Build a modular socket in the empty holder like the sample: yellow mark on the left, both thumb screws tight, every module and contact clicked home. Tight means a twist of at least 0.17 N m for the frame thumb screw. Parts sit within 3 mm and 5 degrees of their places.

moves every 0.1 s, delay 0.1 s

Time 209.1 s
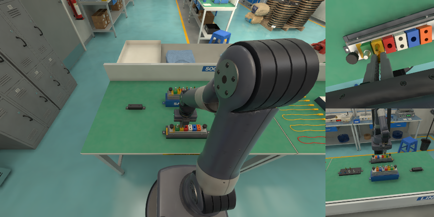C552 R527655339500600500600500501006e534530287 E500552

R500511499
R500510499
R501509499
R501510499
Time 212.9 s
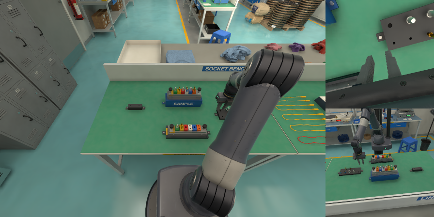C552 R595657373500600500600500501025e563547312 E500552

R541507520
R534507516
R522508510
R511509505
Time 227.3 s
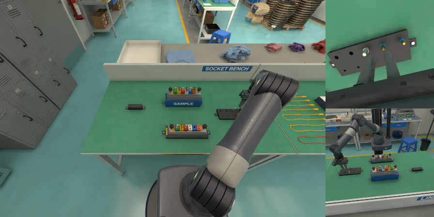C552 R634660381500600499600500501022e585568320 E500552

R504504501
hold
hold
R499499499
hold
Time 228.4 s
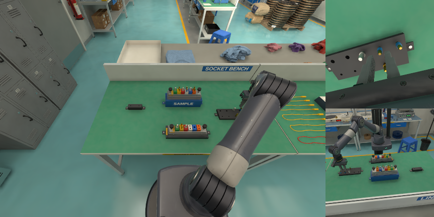C552 R635662382500600499600500501022e587571321 E500552

R500505499501500500500
R499510499
R499512499
R499511500
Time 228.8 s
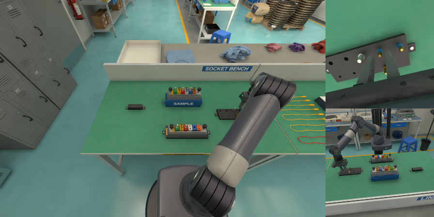C552 R635665382500600500600500501022e587572321 E500552

R500508499
R500504499
R500501499
hold
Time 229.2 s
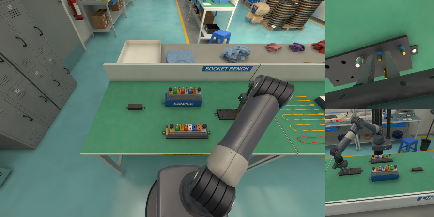C552 R635668382500600500600500501022e588574322 E500552

R499499499500500500478
hold
hold
hold
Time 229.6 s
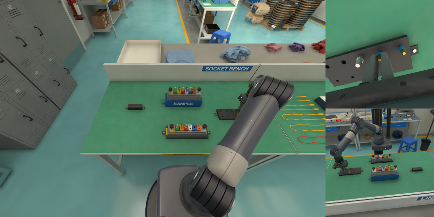C552 R635668382500600500600500501008e588574322 E500552

R500497500
R500486500
R497474498
R485466493
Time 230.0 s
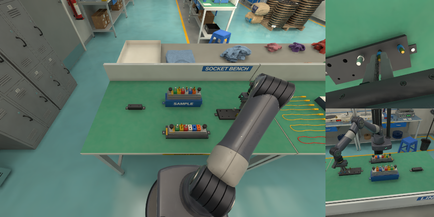C552 R635665382500600500600500501007e588573322 E500552

R472465488
R460471483
R452482480
R448490479
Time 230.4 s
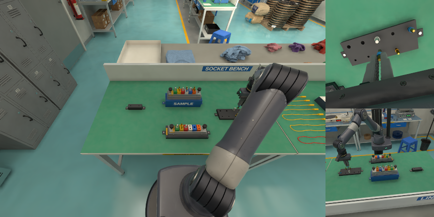C552 R622652376500600500600500501007e579559316 E500552

R448494478
R447496477
R448497478
R448497479
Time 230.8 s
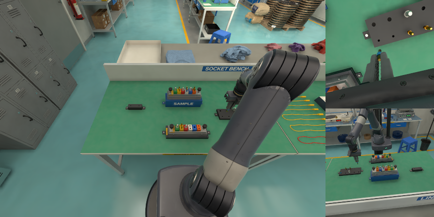C552 R599650367500600500600500501007e566545308 E500552

R447497478
R448497478
R448497478
R448497478
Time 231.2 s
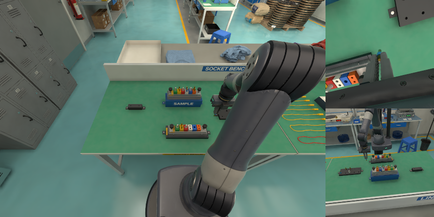C552 R576649358500600500600500501007e555537299 E500552

R448497478
R449497479
R451497480
R456498482
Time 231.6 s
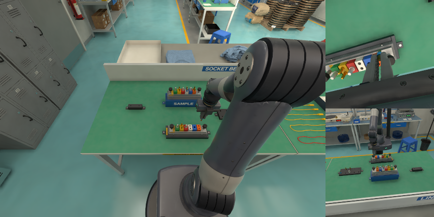C552 R554648348500600500600500501007e544531290 E500552

R464500485
R477504490
R488507495
R496505498
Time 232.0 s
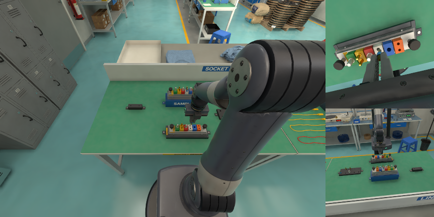C552 R541649343500600500600500501007e539529285 E500552

hold
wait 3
R501500500
R501500501
hold
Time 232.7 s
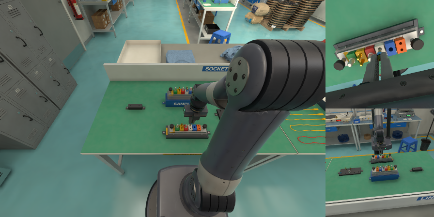C552 R540650343500600500600500501007e539530286 E500552

hold
hold
R501502499
R501505499
R501506499
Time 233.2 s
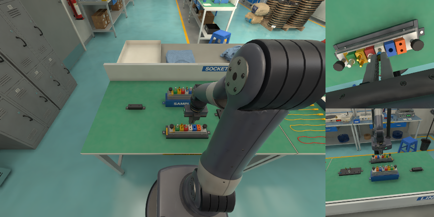C552 R540651343500600500600500501007e539530286 E500552

R500506499
R500508499
R501511499
R501511499
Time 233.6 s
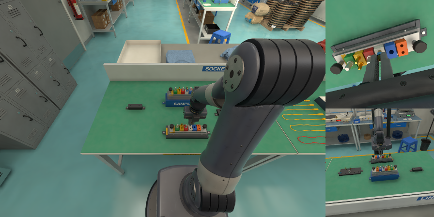C552 R540654343500600500600500501007e539531289 E500552

R500511499
R500510499
R500511499
hold
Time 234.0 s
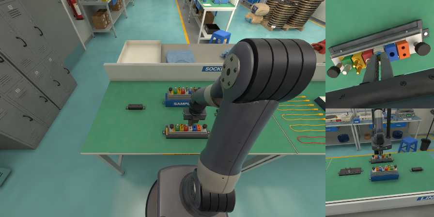C552 R540657343500600501600500501007e539532292 E500552

hold
R501506499
R501502499
R501499499
R501497499
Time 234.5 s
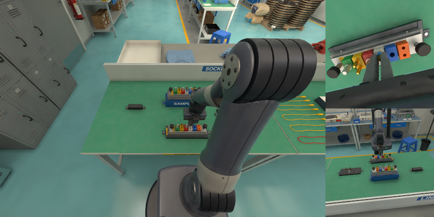C552 R540657343500600501600500501007e539532292 E500552

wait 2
R501498499
R501499499500500499510
R501500499500500499506
hold
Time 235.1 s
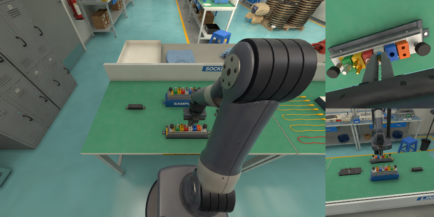C552 R540657342500600501600500501013e539532292 E500552

R500500500
R500498500
R501489500
R506480502
R520480507
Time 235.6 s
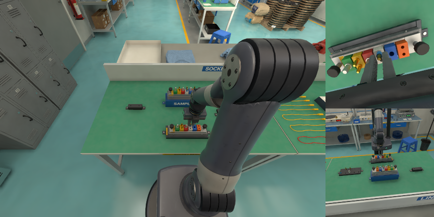C552 R540655343500600500600500501013e539531290 E500552

R536487513500501500509
R546496516
R550502517
R551505518
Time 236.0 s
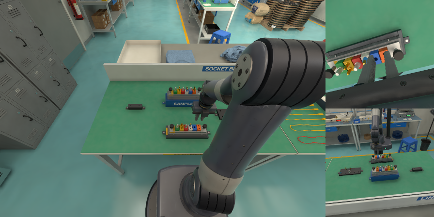C552 R554649348500600501600500500022e543531289 E500552

R552506519500499500500
R551506519
R551507519
R551507518
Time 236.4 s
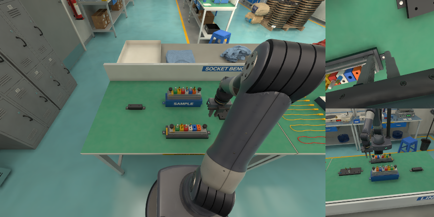C552 R576651356500600500600500501022e553536298 E500552

R552506518
R551506518
R550506518
R550506518
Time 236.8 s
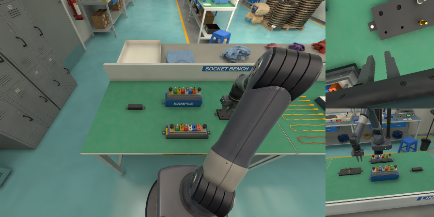C552 R598654364500600500600500501022e565544307 E500552

R551505518
R551506518
R551506518
R550506518
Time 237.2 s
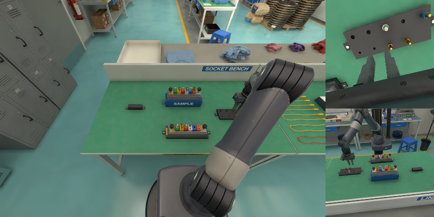C552 R620656372500600500600500501022e578555314 E500552

R548505517
R541506515
R532506512
R521507508
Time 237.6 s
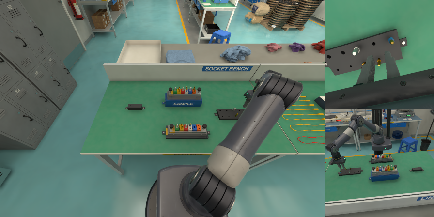C552 R640659379500600500600500501022e589572319 E500552

R511507504
R504504501
hold
hold
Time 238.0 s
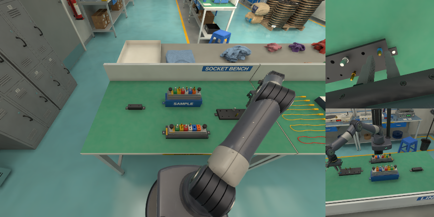C552 R647662382500600500600500501022e593580321 E500552

hold
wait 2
R498498499
hold
hold
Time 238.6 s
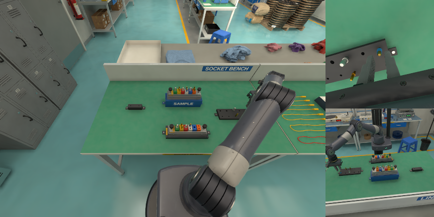C552 R647662382500600500600500501022e593579321 E500552

hold
R499505499
R499510499
R499512499
